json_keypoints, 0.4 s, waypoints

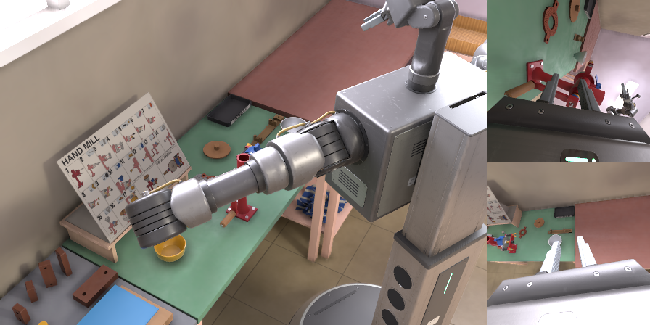R 511 -272 1112, 60 45 -66, 60 -80 0, 32. L 392 345 814, 44 -81 -38, 17 -34 93, 38. Base. Camera -634 892 1908, 64 -40 -65, -53 -85 0
{"right": {"points": [438.5, -326.1, 1190.3, 495.2, -250.8, 1111.5, 526.8, -292.7, 1111.7]}, "left": {"points": [338.9, 442.5, 859.2, 396.8, 335.0, 841.1, 387.1, 354.6, 787.3]}, "base": [0.0, 0.0, 0.000]}

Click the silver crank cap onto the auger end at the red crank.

{"right": {"points": [438.6, -326.4, 1190.2, 495.3, -251.1, 1111.4, 526.9, -293.0, 1111.5]}, "left": {"points": [363.2, 418.9, 876.7, 429.8, 327.7, 826.8, 413.3, 359.2, 781.0]}, "base": [0.0, 0.0, -0.001]}
